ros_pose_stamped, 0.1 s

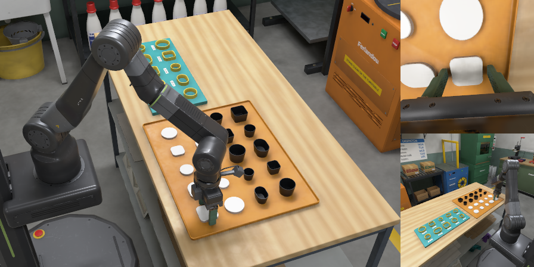R 437 -375 839, 0 0 -100, -1 -100 0, 71. Base. Camera 69 -1273 2015, 27 69 -67, 94 -35 1
pose: {position: {x: 0.4366, y: -0.3752, z: 0.8390}, orientation: {x: -1.000, y: 0.004, z: 0.002, w: 0.001}}
gripper: {position: 0.0710}
base: {forward: 0.0000, left: 0.0000, turn_left: 0.000}

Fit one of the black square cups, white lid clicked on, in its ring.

pose: {position: {x: 0.4370, y: -0.3749, z: 0.8378}, orientation: {x: -1.000, y: 0.004, z: 0.002, w: 0.001}}
gripper: {position: 0.0310}
base: {forward: -0.0003, left: -0.0001, turn_left: 0.000}
